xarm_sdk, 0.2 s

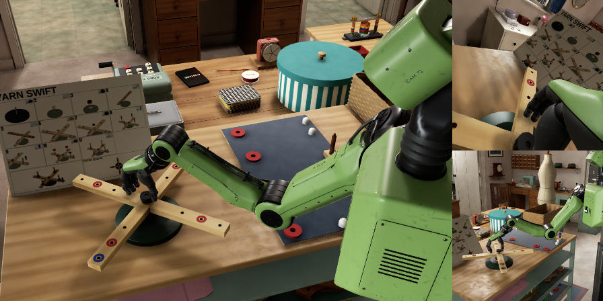R 659 -217 95, 1 6 -100, 97 -26 0, 56, tips 0 6 122, 21 77 125, 4 77 125, -13 78 121. Base. Camera 125 583 947, 27 -75 -60, -94 -35 1
arm.set_servo_cartesian([659.1, -217.0, 94.9, -179.7, -3.6, 74.9])
arm.set_gripper_position(498)
arm.move_thumb(0.3, 5.6, 122.4)
arm.move_index(20.8, 76.6, 125.2)
arm.move_middle(3.9, 77.1, 125.2)
arm.move_ring(-12.6, 78.2, 121.3)
base.move(0.0, 0.0, 0.0)

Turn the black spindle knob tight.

arm.set_servo_cartesian([649.0, -195.3, 95.8, -180.1, -3.9, 76.9])
arm.set_gripper_position(383)
arm.move_thumb(18.3, 19.6, 124.4)
arm.move_index(20.9, 76.5, 125.3)
arm.move_middle(3.9, 76.5, 125.5)
base.move(0.0, 0.0, 0.1)
